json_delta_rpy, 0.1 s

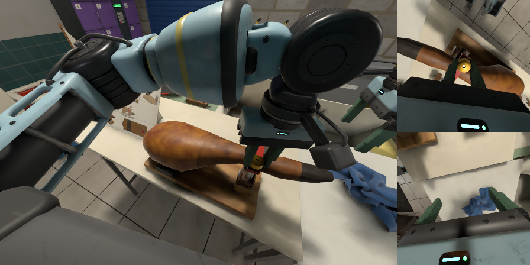R 531 -314 235, 0 0 -100, 98 -18 0, 110. L 376 -62 232, 0 0 -100, -15 99 0, 29. Base. Head 14 45. Camera 187 20 480, 69 17 -70, 25 -97 0

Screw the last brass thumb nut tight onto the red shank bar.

{"left": {"position": {"x": -0.8, "y": -0.4, "z": -0.1}, "rotation": {"roll": 0.0, "pitch": 0.0, "yaw": -11.6}, "grip": 0.19}}
